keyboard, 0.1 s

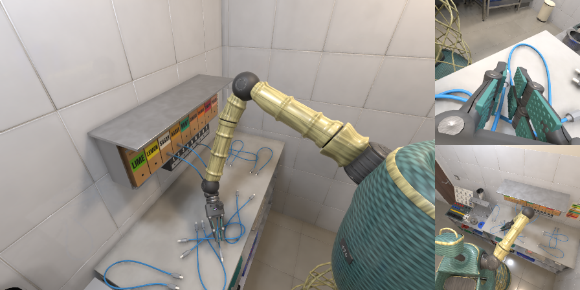R -13 848 506, 17 56 -81, -98 0 -20, 14. Base. Camera 919, -1 57 82, 100 2 0

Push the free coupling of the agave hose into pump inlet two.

> f3
